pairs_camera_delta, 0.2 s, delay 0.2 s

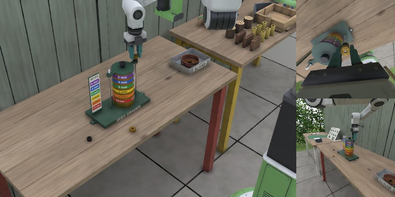R -60 -204 1795, -1 79 61, 89 -28 37, 29. Base. Camera 1201, 1 -79 -62

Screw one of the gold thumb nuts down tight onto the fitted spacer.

position x=+0 y=-1 z=+1 rotation rx=-0.8 ry=+40.2 rz=+31.4 grip=-12 | base forward=+0 left=+0 turn_left=+0.0
